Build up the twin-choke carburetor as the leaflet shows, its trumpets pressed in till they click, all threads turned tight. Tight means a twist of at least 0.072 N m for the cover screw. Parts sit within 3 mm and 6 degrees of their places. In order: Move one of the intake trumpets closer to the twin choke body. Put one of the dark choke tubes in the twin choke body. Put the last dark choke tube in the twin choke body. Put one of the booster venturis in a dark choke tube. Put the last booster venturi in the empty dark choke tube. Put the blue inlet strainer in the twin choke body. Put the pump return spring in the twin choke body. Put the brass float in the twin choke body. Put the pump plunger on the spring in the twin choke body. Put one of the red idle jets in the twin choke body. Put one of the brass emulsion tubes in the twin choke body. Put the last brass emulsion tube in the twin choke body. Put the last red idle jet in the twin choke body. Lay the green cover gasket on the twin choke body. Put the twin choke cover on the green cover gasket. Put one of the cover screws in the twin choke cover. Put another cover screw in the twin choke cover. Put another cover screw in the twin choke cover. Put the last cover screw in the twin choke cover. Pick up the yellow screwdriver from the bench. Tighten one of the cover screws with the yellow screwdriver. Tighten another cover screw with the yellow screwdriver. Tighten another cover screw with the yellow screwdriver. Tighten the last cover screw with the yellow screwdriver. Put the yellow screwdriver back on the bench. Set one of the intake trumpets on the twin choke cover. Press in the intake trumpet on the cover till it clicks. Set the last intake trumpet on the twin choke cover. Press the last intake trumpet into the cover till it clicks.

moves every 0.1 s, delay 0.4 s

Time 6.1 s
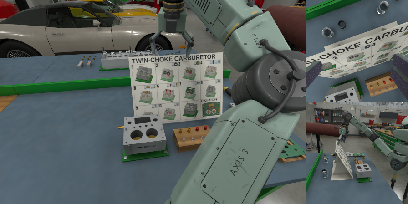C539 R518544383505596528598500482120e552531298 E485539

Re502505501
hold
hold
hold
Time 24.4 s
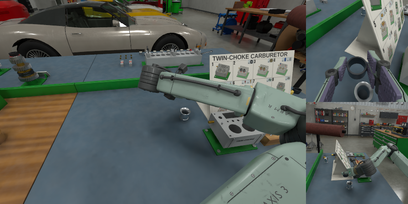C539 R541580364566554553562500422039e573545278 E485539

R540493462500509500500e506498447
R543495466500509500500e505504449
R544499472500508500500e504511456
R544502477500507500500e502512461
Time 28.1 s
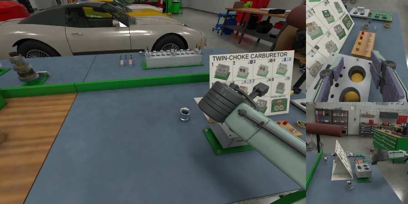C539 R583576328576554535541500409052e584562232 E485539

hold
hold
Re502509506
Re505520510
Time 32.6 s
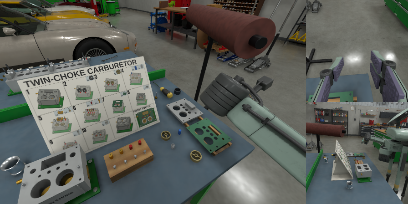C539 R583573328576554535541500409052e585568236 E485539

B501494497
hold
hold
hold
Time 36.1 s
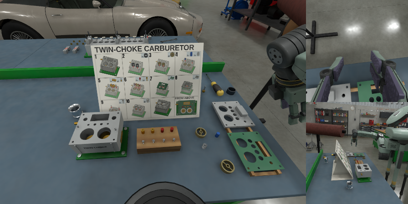C545 R611581328552585497495499400052e588545241 E513545

R491513550501500514500
R492513550502500513500
R492514549502500513500e488511547
R492513549502499513500
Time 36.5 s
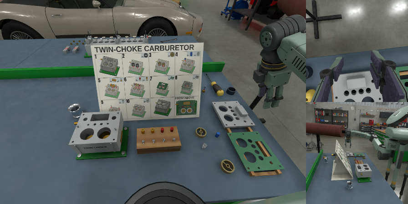C545 R607587349533594498495499400052e589550263 E513545

R493513545501499512500
R494512537501500510500
R495512530501500507500
R498510520501500504500
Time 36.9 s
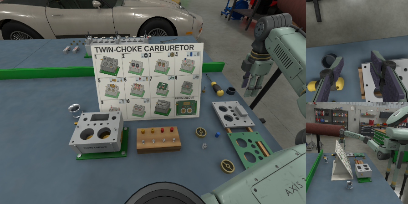C545 R603593371513599499495499400052e583556285 E513545

R499509511501500502500
R500506504
R501502501501500500500
hold
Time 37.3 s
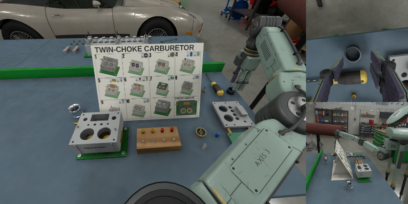C545 R600597384501600499495499400052e575559301 E513545

hold
R502503499
R504506498
R504510498
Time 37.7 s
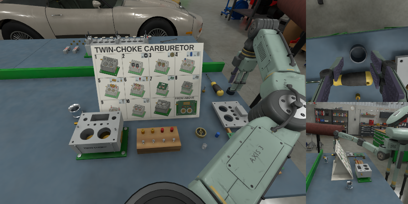C545 R600599385500600500495500400052e575560301 E513545

R503512499
R501511500
R500509500
hold
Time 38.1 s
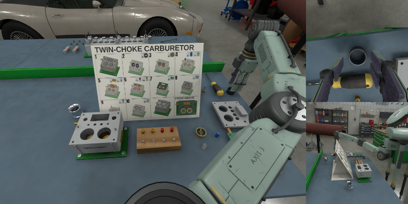C545 R601601384500600500495500400052e576562300 E513545

hold
hold
R500500500500500500483
hold
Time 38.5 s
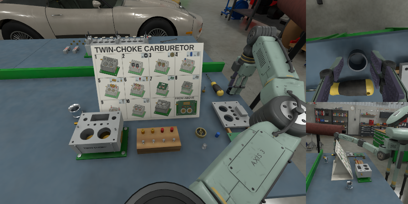C545 R602605384500600500495500400052e576564300 E513545

hold
hold
hold
hold
hold
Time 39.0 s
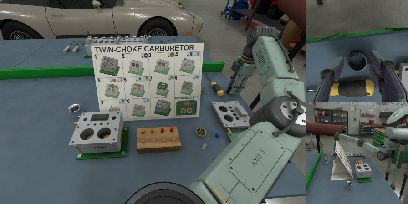C545 R602605384500600500495500400044e576564300 E513545

R500500500500500500495
hold
hold
hold
hold
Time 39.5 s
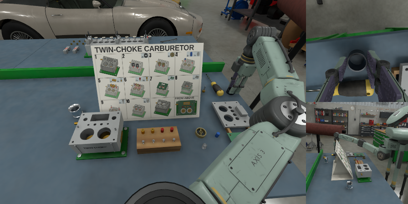C545 R602605384500600500495500400039e576564300 E513545

R500492500e498492501
R500484500
R498477498
R495476494
R489478483
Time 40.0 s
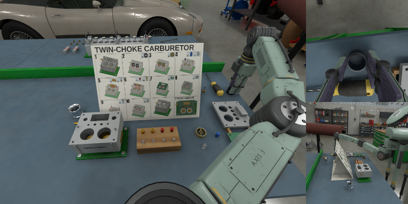C545 R602604384500600500495500400038e576563300 E513545

R482483472e519492466
R476487462e522486453
R472491456e520486451
R470492453e518493452
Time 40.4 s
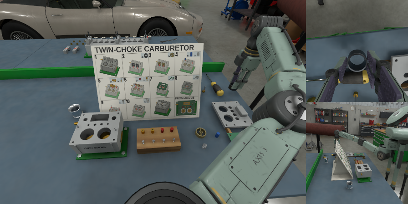C545 R599595381500600500495500400038e577558297 E513545

R469493452e513489452
R467493455e506481456
R464493457e503484460
R459492462e502490468
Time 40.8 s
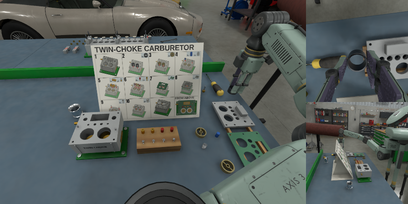C545 R590590366501600501495501400038e584554281 E513545

R455492467e500493478
R450493474e498491487
R448493480e496489496
R446492484e497494505
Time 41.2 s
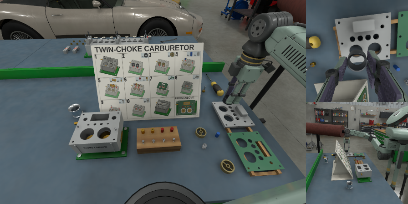C545 R573587345501600501495501400038e589547259 E513545

R446493485
R445493485
R445492485e492485512
R446492486e490482514
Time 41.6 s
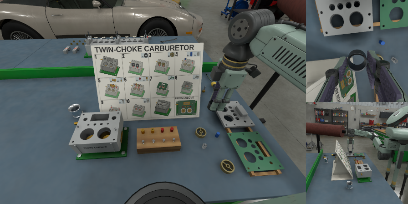C545 R555584337501600500495500400038e588544255 E513545

R445493485e491489522
R446493485e492496529
R446493486e489496534
R444492486e486497540
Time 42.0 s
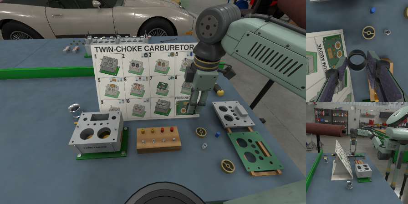C545 R529580329501600500495500400038e584538261 E513545

R444492485e483499544
R445493485e479500548
R447494486e474500549
R446494485e468498548
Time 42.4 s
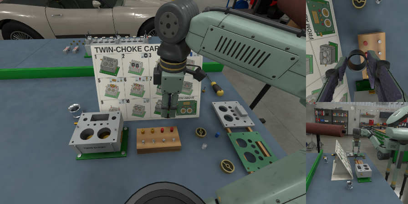C545 R506577323501600500495500400038e579535274 E513545

R445495485e462501551
R446497485e457504551
R447498486e453505547
R450500486e453501538
